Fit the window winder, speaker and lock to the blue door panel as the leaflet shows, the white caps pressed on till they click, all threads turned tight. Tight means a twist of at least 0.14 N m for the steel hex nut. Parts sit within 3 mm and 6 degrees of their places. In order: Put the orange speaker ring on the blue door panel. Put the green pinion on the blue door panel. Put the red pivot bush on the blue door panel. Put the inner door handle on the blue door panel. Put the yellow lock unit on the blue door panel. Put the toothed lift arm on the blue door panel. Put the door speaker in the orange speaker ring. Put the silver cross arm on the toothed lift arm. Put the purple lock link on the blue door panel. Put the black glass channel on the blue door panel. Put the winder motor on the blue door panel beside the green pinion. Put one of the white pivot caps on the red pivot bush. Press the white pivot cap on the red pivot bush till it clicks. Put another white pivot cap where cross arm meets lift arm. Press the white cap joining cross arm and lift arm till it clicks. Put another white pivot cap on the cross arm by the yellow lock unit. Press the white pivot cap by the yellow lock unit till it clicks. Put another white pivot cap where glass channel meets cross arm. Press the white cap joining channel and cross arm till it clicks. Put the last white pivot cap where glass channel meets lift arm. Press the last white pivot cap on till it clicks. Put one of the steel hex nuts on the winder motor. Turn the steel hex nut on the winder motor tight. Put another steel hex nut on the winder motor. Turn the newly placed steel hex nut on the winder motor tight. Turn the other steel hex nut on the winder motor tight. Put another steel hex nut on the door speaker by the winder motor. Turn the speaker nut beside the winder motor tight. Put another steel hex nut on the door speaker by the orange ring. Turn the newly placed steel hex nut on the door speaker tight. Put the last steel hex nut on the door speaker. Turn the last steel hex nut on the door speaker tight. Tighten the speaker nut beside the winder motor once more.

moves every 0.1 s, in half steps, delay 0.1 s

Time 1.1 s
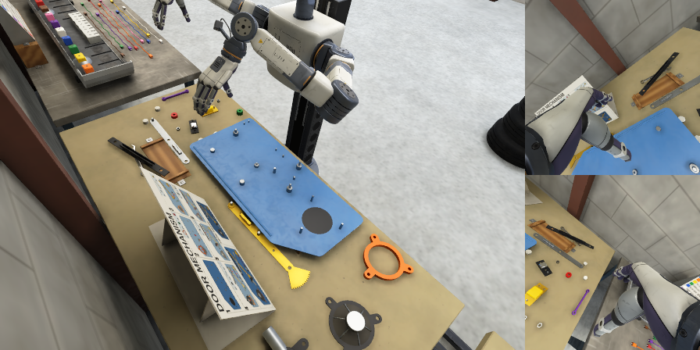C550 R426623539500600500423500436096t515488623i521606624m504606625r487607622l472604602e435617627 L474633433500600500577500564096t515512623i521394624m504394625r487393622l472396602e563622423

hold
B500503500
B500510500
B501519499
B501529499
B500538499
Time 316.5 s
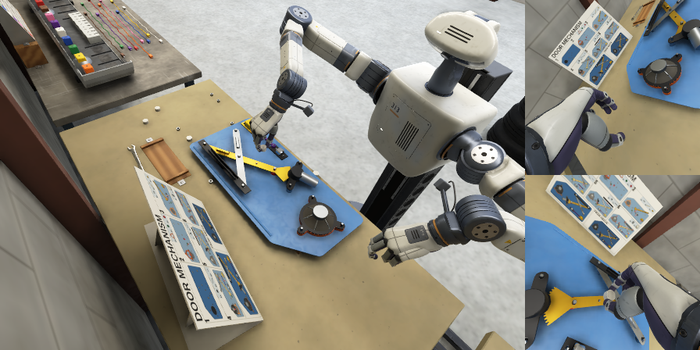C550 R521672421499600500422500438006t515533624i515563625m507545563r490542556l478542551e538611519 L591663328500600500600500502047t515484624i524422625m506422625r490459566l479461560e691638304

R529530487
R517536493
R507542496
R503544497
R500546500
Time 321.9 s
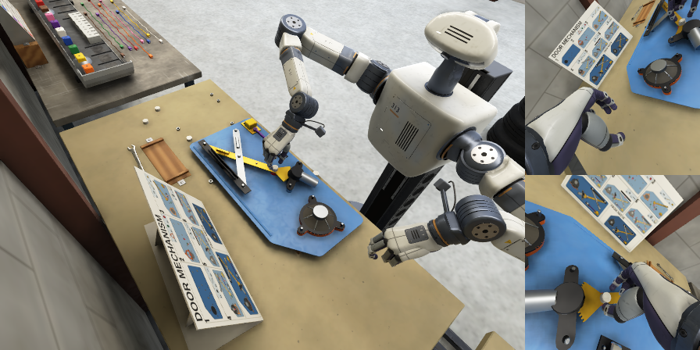C550 R526686419500600499422500438011t515528624i515564626m506544574r490540566l479539559e535616515 L591663328500600500600500502047t515484624i524422625m506422625r490459566l479461560e691638304

Rt500504500i500494500
Rt500504500i501494500
Rt500504500i501494500
Rt500504500i501493500
Rt500504500i500494500
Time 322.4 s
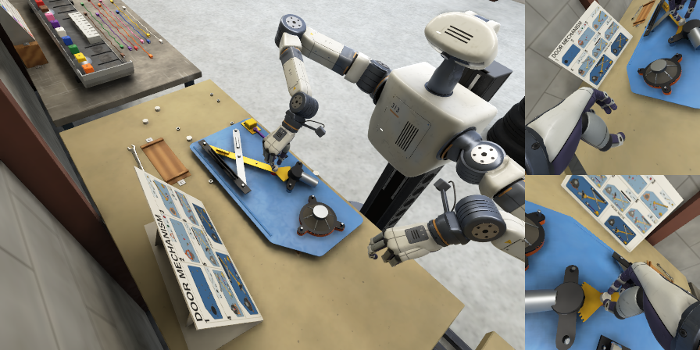C550 R526686419500600499422500438001t515534624i516556626m506544574r490540566l479539559e535616515 L591663328500600500600500502047t515484624i524422625m506422625r490459566l479461560e691638304

Rt500504500i500494499
Rt500505500
Rt500505500
Rt500505500i500499500
Rt500503500i500499500
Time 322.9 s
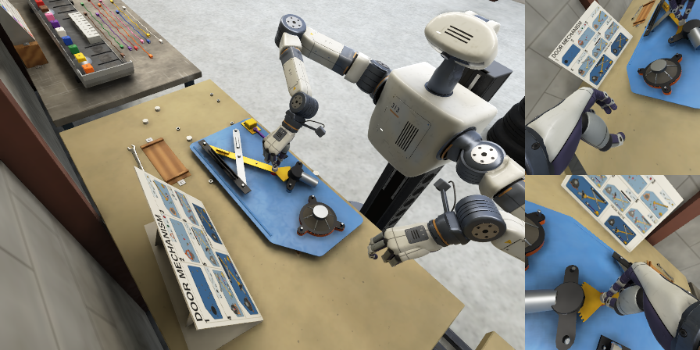C550 R526686419500600499422500438000t515539625i516552626m506544574r490540566l479539559e535616515 L591663328500600500600500502047t515484624i524422625m506422625r490459566l479461560e691638304

Rt500506498i501494498m500500499r500500499l500500499
Rt501510496i502488496m500500497r500500497l500500497
Rt501509497i502490497l501500497
Rt500505498i501495498m500500497r500500497
Rm501500497r500500497l501501498
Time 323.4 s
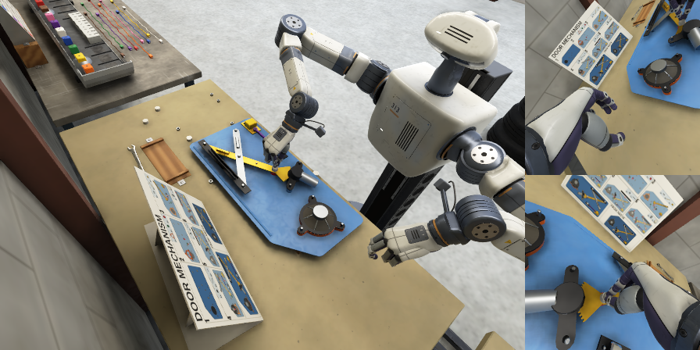C550 R526686419500600499422500438000t515540625i517550625m506544571r490540563l479539557e535616515 L591663328500600500600500502047t515484624i524422625m506422625r490459566l479461560e691638304

Rt500503499i500501500r500501499l500501499
Ri500501500m500499500r500500501l500500501
Rm500499502r500500502
R500504500m500500503r500500502l500500502
R500512500i500501500r500500502
R500518500l500500501
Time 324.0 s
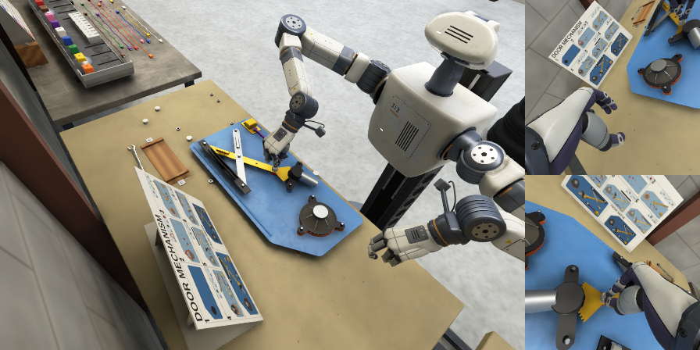C550 R526687419500600499422499438000t515538625i517549625m507544572r490540564l479540558e534617515 L591663328500600500600500502047t515484624i524422625m506422625r490459566l479461560e691638304

R500520500e498500492
R500528500502500499500t500506499i500499500e495504491
R498534501t500508498i500498499
R501542502t501508498m500500499r500500499
R501550502t501511497i501496499
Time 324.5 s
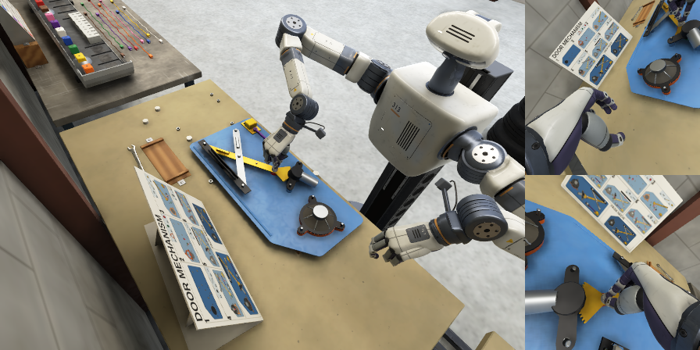C550 R525687418498600498422497438000t514537625i517548624m507544572r490540564l479539558e534617514 L591663329499600500600501502047t515484624i524422625m506422625r490459566l479461560e691638304

R501554504t502517495i502491497m500500497r500500497l501500498
R501556504
Rm500500497r500500497l501501498
Rt501505499i499503501r500501498l500501498
Rm500500501r500501501l500500501
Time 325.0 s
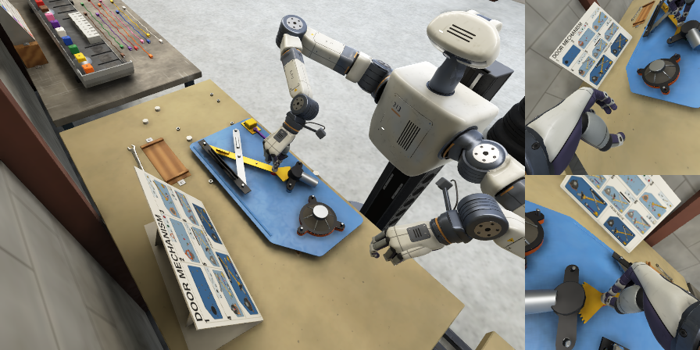C550 R526687419498600498422497438000t514538625i518548625m507544568r490541561l479540555e534617515 L592663329499600500600501502047t515484624i524422625m506422625r490459566l479461560e691638304

R501552502m500500504r500500503l500499502
R501538502
R501522502t502506499i500501501m500500503r500499503l500500502
R499504502t501507498i500499500
R501484502t503516495i502490496m499500500r499500500
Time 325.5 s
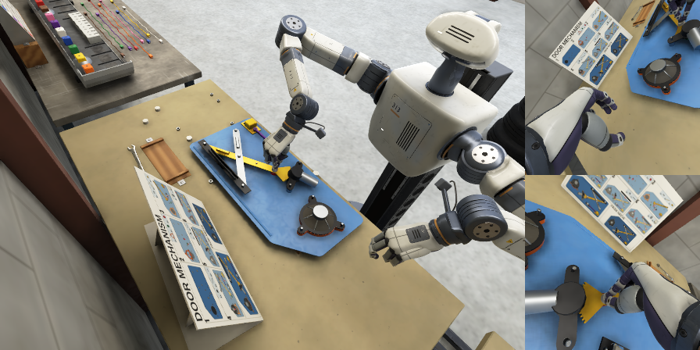C550 R526687419500600500422500438000t514539625i517550625m507544573r490540565l479540558e534617515 L591664328500600500600500502047t515484624i524422625m506422625r490459566l479461560e691638304

R501460502t502517495m500500497r500500497l500500498e509474503
R500440500t502515495l501500497e512466507
R502444499t502513496i501489496m500500497r500500497e511470509
R500460500t502511496i500490496m500500497r500500497l501501498e508480506
R498480501t502510497i501491497m500500497l500500498
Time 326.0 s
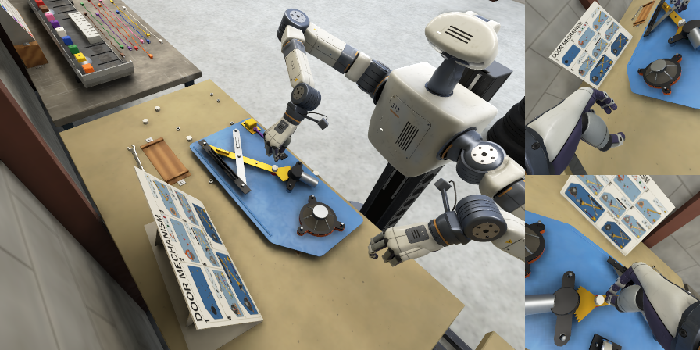C550 R526676419500600500422500438000t513541625i517551625m506544569r490540561l479540555e537611516 L591663328500600500600500502047t515484624i524422625m506422625r490459566l479461560e691638304

R498492501t502502499i500499500m500500497r500501498l500501498
Rt502503499i500501500m500500502r500501501l500500501
Rt502504499i500499500m500500504r500501503l500499503
Rt501506498i500497499m500500505r500500504
Rt501505499i500499500l500499503
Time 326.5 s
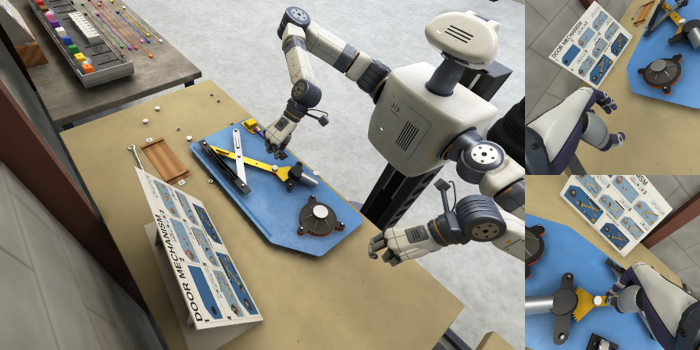C550 R526675419500600500422500438000t514540625i517551626m506544571r490541563l479539557e537610516 L591663328500600500600500502047t515484624i524422625m506422625r490459566l479461560e691638304

Rt502507498i501496499m500500501l500500501
R500502500m500500499r500500499l500501499
Rt502506498
hold
Rt501505498m500500499
hold
Rm500500499r500500499
Rm500500499l501500499
Rm500500499r499501499
Rm500500499 B499503495
Rm500500499r500501499 B497511483
R502500499r500500499 B495523467
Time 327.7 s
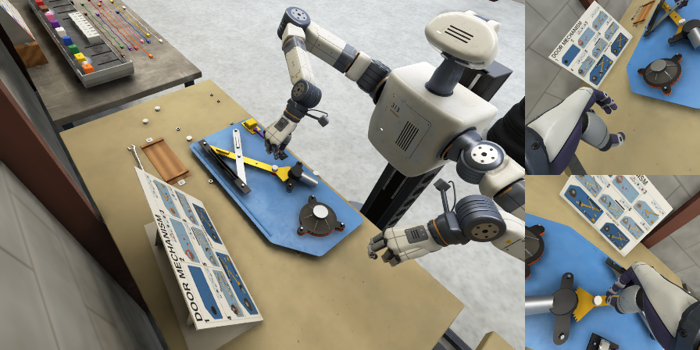C550 R526675420500600500421500439000t514541624i517551626m506544569r490541561l479540555e540611517 L590663329500600500600500501047t515484624i524422625m506422625r490459566l479461560e689638302

Ri501497499 B493533452
Rt501505498 B489541441
B485545433
Rt501503499i500501500m500500501r500500501 B483547429
Rt501503499m500500502r500500502l500500502 B482544431
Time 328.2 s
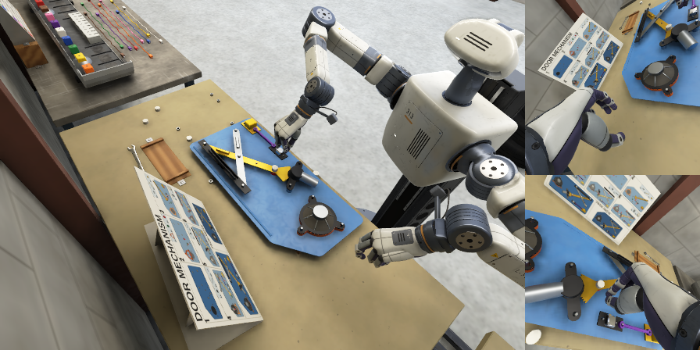C550 R539675431500600500409500458000t514540624i518550625m506544569r490541561l479540555e573611523 L581663327500600500598500478047t515484624i524422625m506422625r490459566l479461560e672638280

Rm500500503r500500503l500499502 B481539438
Rt501503499m500500503l500499502 B483532448
B486523462
Rr500500501l500500501 B491513477
Rm500500501
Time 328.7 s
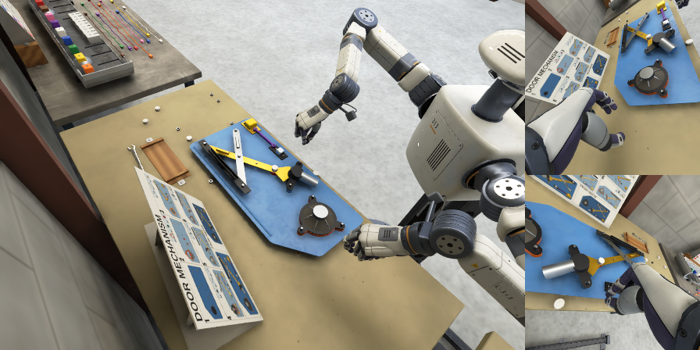C550 R554675439500600500403500475000t514539625i518550625m506544572r490541564l479539558e603611524 L576663330500600501592500462047t515484624i524422625m506422625r490459566l479461560e658638268

hold
hold
hold
hold
hold
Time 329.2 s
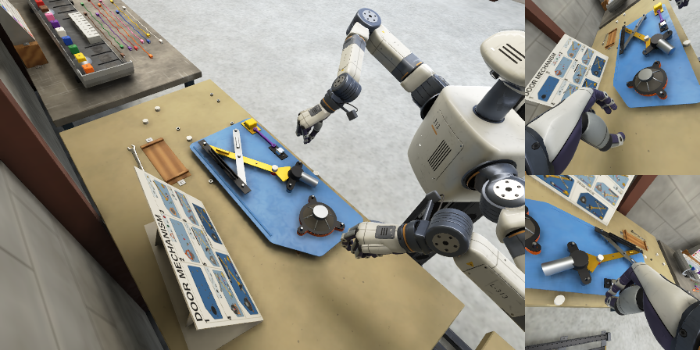C550 R553675439500600500403500475000t514539625i518550625m506544573r490541564l478539558e602611524 L576663330500600500592500462047t515484624i524422625m506422625r490459566l479461560e658638268

hold
hold
hold
R505500494500512500500t500503499i500503501
R509500487500526500500t500496500i499509502r500500501
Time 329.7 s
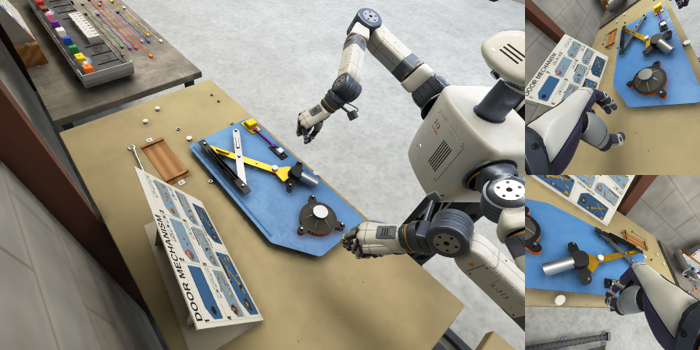C550 R553675439500600500403500477000t514539624i518550625m506544573r490541564l478539558e602610523 L576663330500600500592500462047t515484624i524422625m506422625r490459566l479461560e658638268

R516500476500544500500t501486500i499519502m500500501l501500501
R520500471500556500500t501480500i498522501r500500501
R523500466500566500500i498520500m500500501r500499501e448464411
R523500466500570500500t500492499i498509498e450464396
R523498464500572500500t500498500
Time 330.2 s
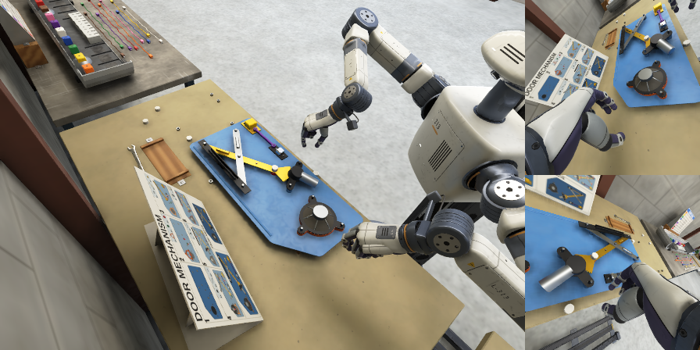C550 R557675433500600500402500518023t515521624i516574627m506544574r490540566l479539559e591604506 L576663330500600500592500462047t515484624i524422625m506422625r490459566l479461560e658638268

R525500465500572500500i499499499
R525502465502570499500
R522504468502566499500t500501500i500499500e470494409
R515512474500550500500e479500431
R512524484500534500500
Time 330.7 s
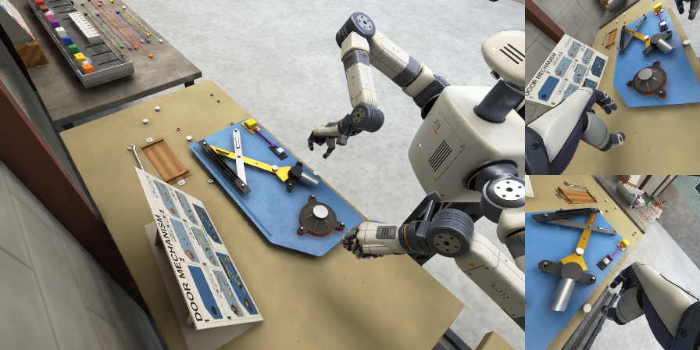C550 R563676425500600500428499570024t515520624i515574626m506544574r490540566l479539559e583601484 L576663330500600500592500462047t515484624i524422625m506422625r490459566l479461560e658638268

R506536492499520498500
R503544497499510498500t500501500i500499500
R501550498500504500500
R502556499
R500554500
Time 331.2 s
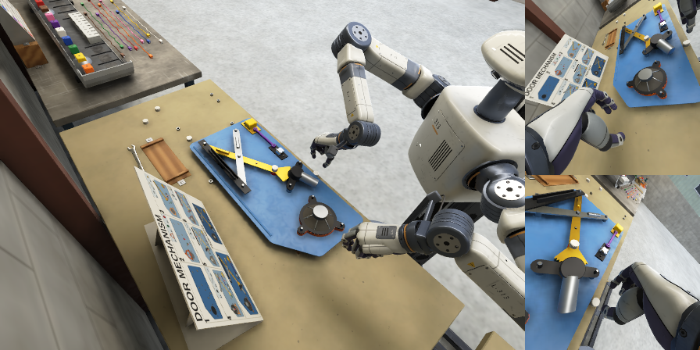C550 R564686423500600500438500578022t515521624i515573626m506544574r490540566l479539559e579608479 L576663330500600500592500462047t515484624i524422625m506422625r490459566l479461560e658638268

R500546500
R500528500
hold
hold
hold
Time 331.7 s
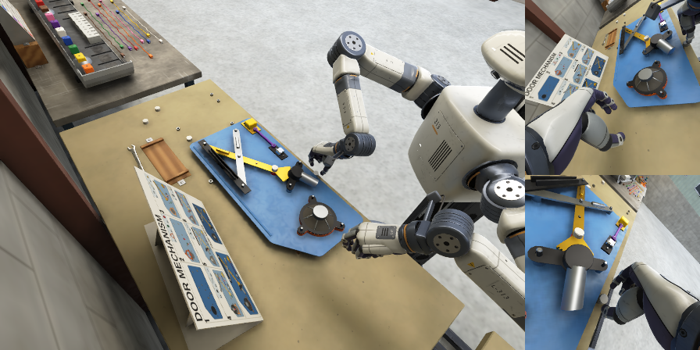C550 R565693423500600500438500578022t515521624i515573626m506544574r490540566l479539559e577612477 L576663330500600500592500462047t515484624i524422625m506422625r490459566l479461560e658638268

hold
hold
R498498501
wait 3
R500512500
R502522499498500501500e497508497
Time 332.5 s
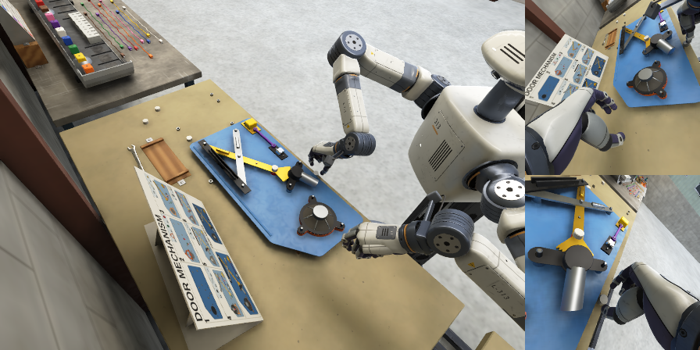C550 R564694423500600500438500578022t515521624i515573626m506544574r490540566l479539559e577612478 L576663330500600500592500462047t515484624i524422625m506422625r490459566l479461560e658638268

R502528499e496510495
R502524499
R500522500
R500520500
hold
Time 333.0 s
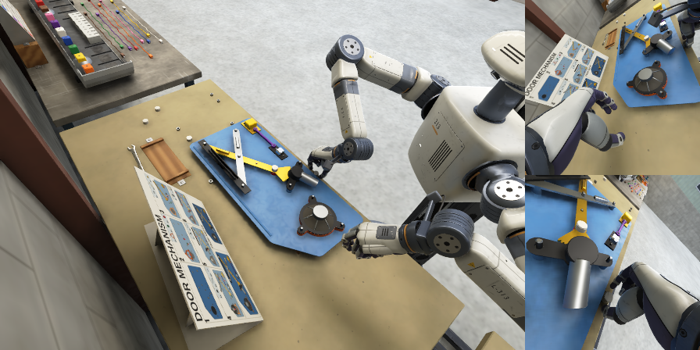C550 R565700423500600500438500578022t515521624i515573626m506544574r490540566l479539559e576615476 L576663330500600500592500462047t515484624i524422625m506422625r490459566l479461560e658638268

R500504500
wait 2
Rt500505500i500494500
hold
Ri500493500
Rt500504500i500493500
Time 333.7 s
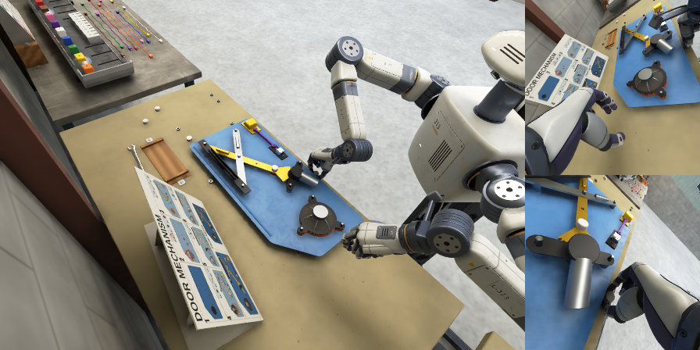C550 R564700423500600500438500578014t515526624i515567626m506544574r490540566l479539559e576615476 L576663330500600500592500462047t515484624i524422625m506422625r490459566l479461560e658638268

Rt500504500i500493500
Rt500504500i500493499
Rt500504500i501492499
Rt500504499i501494498
Rt501509497i502490497m500500497r500501498l500500498
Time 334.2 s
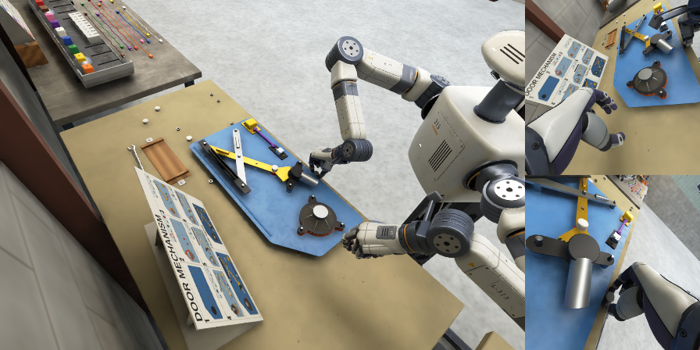C550 R565700423500600500438500578010t515528625i516561626m506544574r490540566l479539559e576615476 L576663330500600500592500462047t515484624i524422625m506422625r490459566l479461560e658638268

R500502500t501514496i502487495r500500497
Rm500500497l501500497
Rt501514496i502487496m500500497r500500497
Rm500500497r500500497l501500498
Rm500500497r500500497l500500498
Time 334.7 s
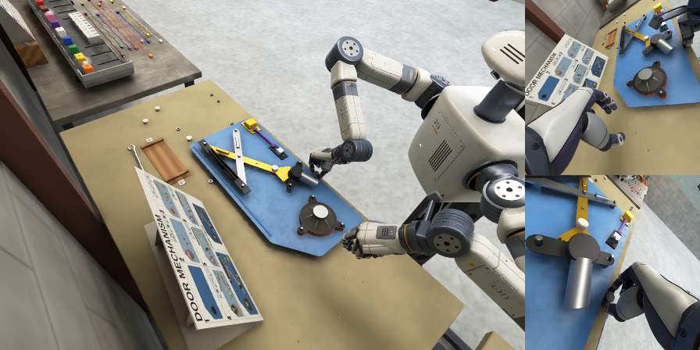C550 R565700423500600500438500578008t515529624i516560626m506544569r490540561l479539555e576615476 L576663330500600500592500462047t515484624i524422625m506422625r490459566l479461560e658638268

hold
Rm500500497r500500497l500500498
hold
Rm500500497r500501497l500501498
hold
Rm500501497l500501499
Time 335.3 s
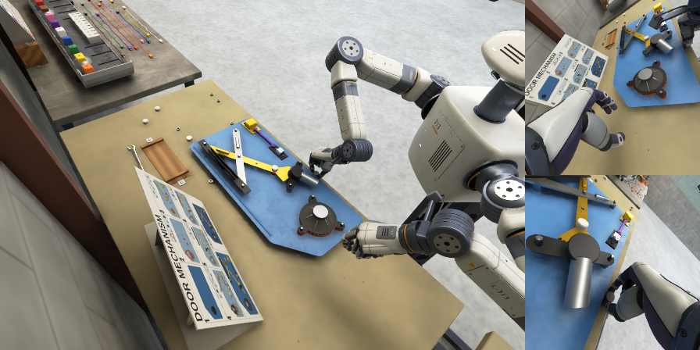C550 R565700423500600500438500578008t515529624i516560626m507544565r491540557l479540552e576615476 L576663330500600500592500462047t515484624i524422625m506422625r490459566l479461560e658638268

Rr499501499l500501499
hold
R500502500
Rr500502499l500501499
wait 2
R500490500
R500476500
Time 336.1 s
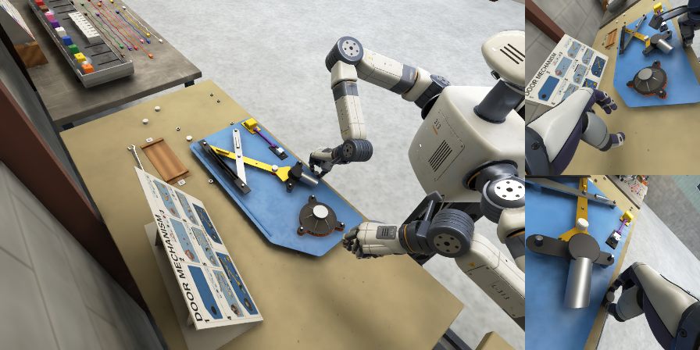C550 R565700423500600500438500578009t515529624i516560626m507545563r490543556l478542551e576615476 L576663330500600500592500462047t515484624i524422625m506422625r490459566l479461560e658638268

R500456500
R500440500
R500420500
R498406501e526440515
R498402501e536420510
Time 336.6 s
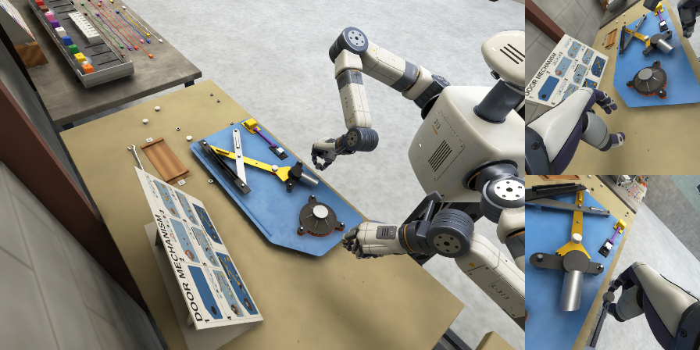C550 R565684423500600499438500578008t515529624i516560626m507545563r490543556l478542551e580606480 L576663330500600500592500462047t515484624i524422625m506422625r490459566l479461560e658638268

R500410500e539422503
R502430499
R500452500
R498478501
R498492501
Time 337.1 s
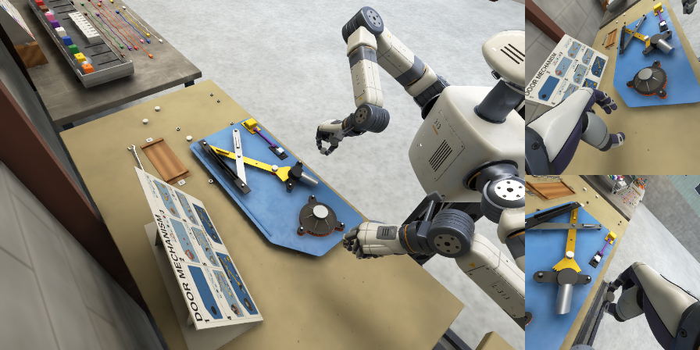C550 R564668423500600499438500578008t515529624i516560626m507545563r490543556l478542551e586594481 L576663330500600500592500462047t515484624i524422625m506422625r490459566l479461560e658638268

hold
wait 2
B501499501
B502497501
B502497501
hold
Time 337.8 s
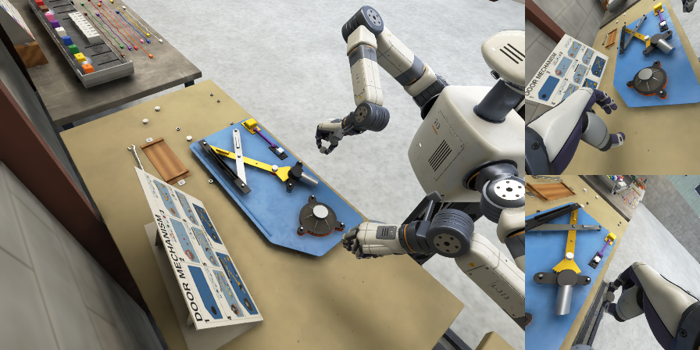C550 R564668423500600500438500578008t515529624i516560626m507545563r490543556l478542551e585594482 L576663330500600501592500462047t515484624i524422625m506422625r490459566l479461560e658638268

hold
hold
hold
hold
hold
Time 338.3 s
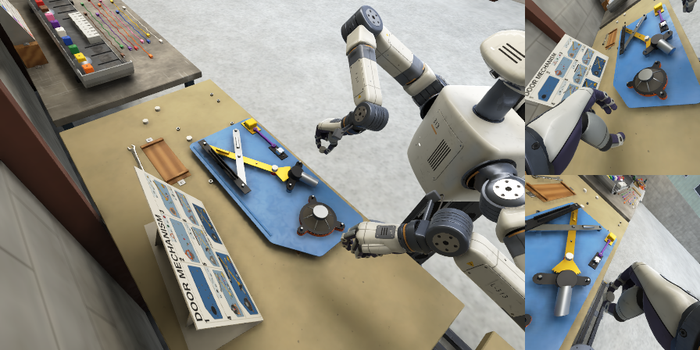C550 R564668424500600500438500578008t515529624i516560626m507545563r490543556l478542551e585594482 L576663330500600501592500462047t515484624i524422625m506422625r490459566l479461560e658638268

R476502503
R447502506
R409504511
R383506514
R363506518e486526496
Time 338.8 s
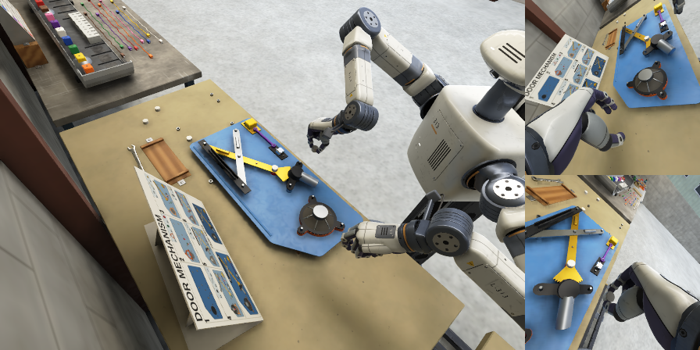C550 R548669425500600500438500578008t515529624i516560626m507545563r490543556l478542551e583598483 L575663331500600500593500462047t515484624i524422625m506422625r490459566l479461560e658638268

R357506518e483526484
R353506517e480532475
R355506517e476538463
R353506519e475544453
R359508518t502513497e476546440
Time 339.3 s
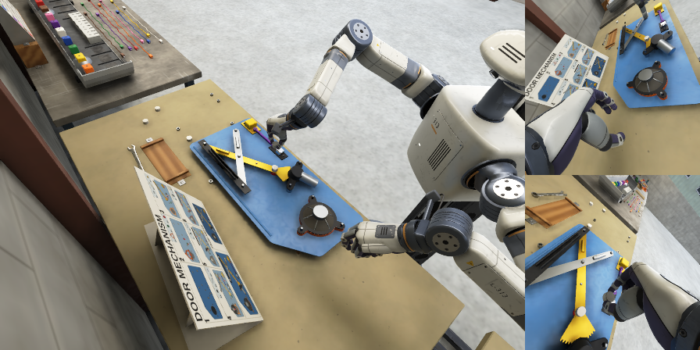C550 R517670429501600500438501578008t515529624i516560626m507545563r490543556l478542551e578606476 L575663331500600500593500462047t515484624i524422625m506422625r490459566l479461560e658638268

R381512515
R409516509
R443524505
R469532501
R485540500
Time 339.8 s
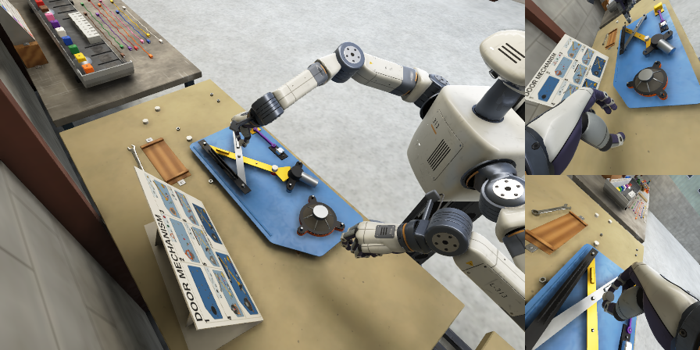C550 R493675433500600500438501578008t517529624i516560626m507545563r490543556l478542551e574617464 L575663331500600500592500462047t515484624i524422625m506422625r490459566l479461560e658638268

R494544500
R498546501
R500540500
R502526499
hold
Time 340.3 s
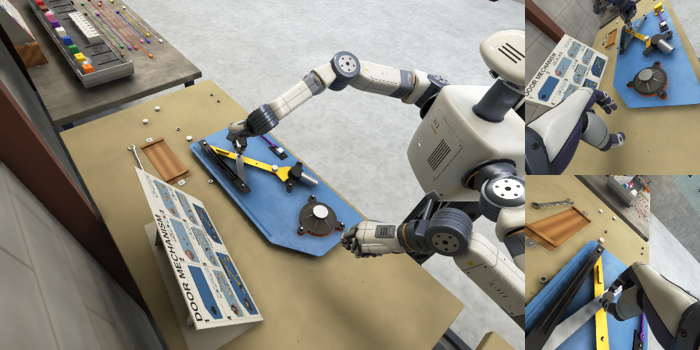C550 R492684433500600500438500578008t517529624i516560626m507545563r490543556l478542551e573623464 L575663331500600500592500462047t515484624i524422625m506422625r490459566l479461560e658638268

hold
R500500500t499512496
hold
R498502501
R500506500500502500500
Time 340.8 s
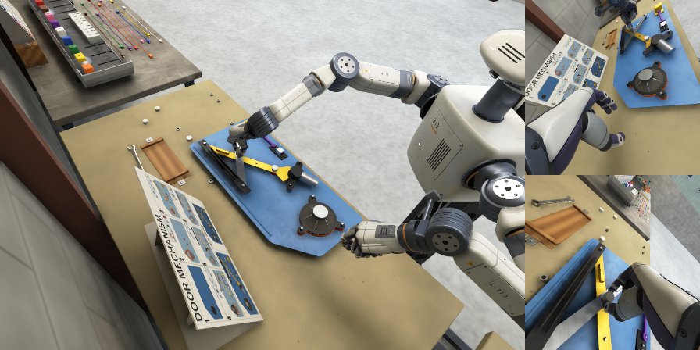C550 R492685433500600500438500578008t516529624i516560626m507545563r490543556l478542551e573623464 L575663331500600500592500462047t515484624i524422625m506422625r490459566l479461560e658638268

R500506500
hold
hold
hold
R502506499
R502510499
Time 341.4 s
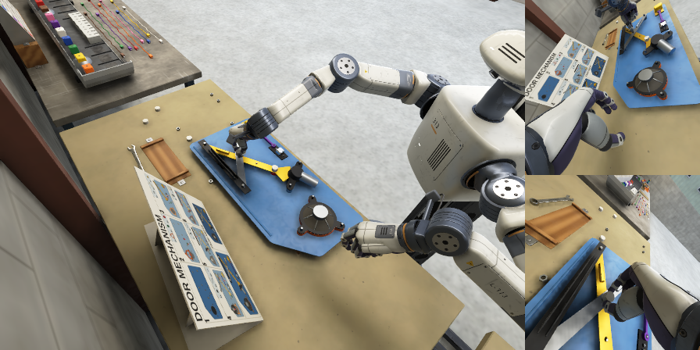C550 R492686433500600500438500579008t516529624i516560626m507545563r490543556l478542551e573623464 L575663331500600500592500462047t515484624i524422625m506422625r490459566l479461560e658638268

R500516500
R500516500500498500500
R500512500
hold
hold
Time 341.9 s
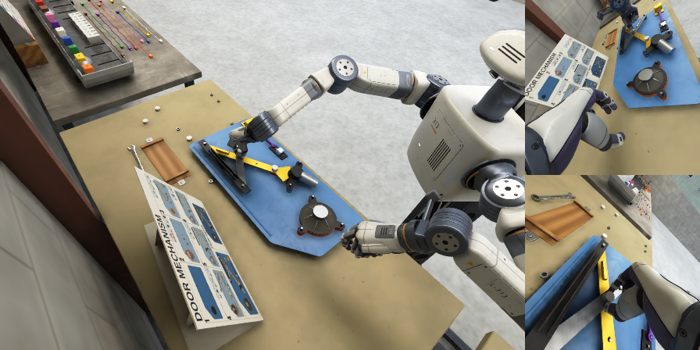C550 R492689432500600500438500578008t516529624i516560626m507545563r490543556l478542551e573625464 L575663331500600500592500462047t515484624i524422625m506422625r490459566l479461560e658638268

Rt500510498i501490497
Rt500503499i500497499
R500502500t500499500i500501500
Rt500497500i500503500
Rt500496500i500505500
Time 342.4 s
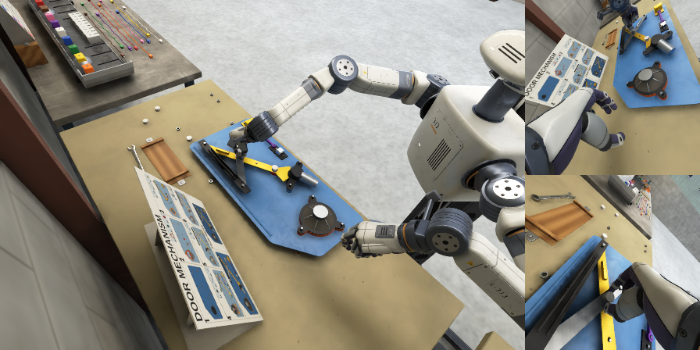C550 R492689432500600500438500578012t516527624i516562626m507545563r490543556l478542551e573625464 L575663331500600500592500462047t515484624i524422625m506422625r490459566l479461560e658638268

Rt500494500i500509500m500499505r500498504l500498504
Rt499497500i499509499m500499504r500499504l500499503
Rt499501500i499507499m500499508r500498507l501498506
Ri499501500m500499507
Ri500498500m500500506r500500504l500500503
